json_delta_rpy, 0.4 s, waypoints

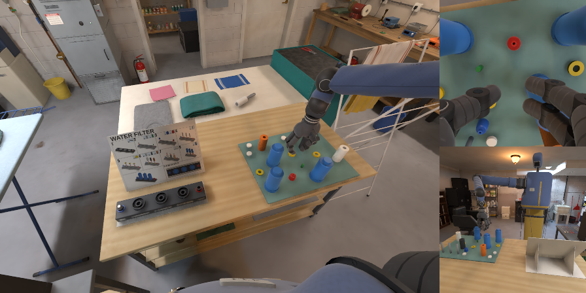R 668 -495 188, 0 0 -100, 7 100 0, 28, tips 0 -26 177, 15 24 178, -15 24 178. Head -9 48. Camera 134 -22 877, 66 -10 -74, -16 -99 -1

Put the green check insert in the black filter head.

{"arm": {"position": {"x": 9.8, "y": -78.8, "z": -62.0}, "rotation": {"roll": -0.4, "pitch": -0.2, "yaw": -1.1}, "thumb": {"thumb_x": 0.0, "thumb_y": -0.1, "thumb_z": 0.0}, "index": {"index_x": 0.0, "index_y": 0.1, "index_z": 0.0}, "middle": {"middle_x": 0.0, "middle_y": 0.1, "middle_z": -0.1}}, "head": {"pan": 0.1, "tilt": -0.1}}
